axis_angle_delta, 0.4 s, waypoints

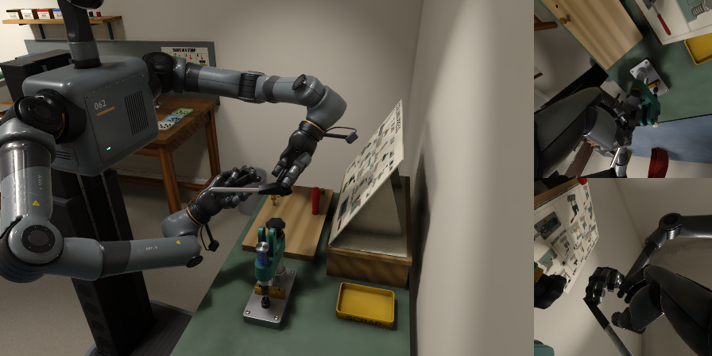R 501 -28 286, 87 -10 49, -8 94 34, 28, tips 17 25 124, 26 69 125, 6 69 125, -13 40 67. L 577 -12 288, -10 -96 -27, 51 -28 82, 12, tips 17 -34 123, 25 -64 124, 6 -60 125, -14 -43 56. Base. Camera 865 -737 742, -36 80 -48, 92 39 -4

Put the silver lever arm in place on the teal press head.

right position: 2.2 -2.8 -0.5; rotation: 0.24 -0.37 0.90 26.5; gripper: 2.8; thumb: 0.0 0.0 0.0; index: 0.0 0.0 0.0; middle: 0.0 0.1 0.0; ring: 0.0 0.0 0.0
left position: 0.0 0.0 0.1; rotation: -0.80 0.60 0.00 0.2; gripper: 0.0; thumb: 0.6 -2.6 -1.1; index: -0.1 1.6 -0.6; middle: 0.0 1.4 -0.8; ring: 0.0 0.0 0.0
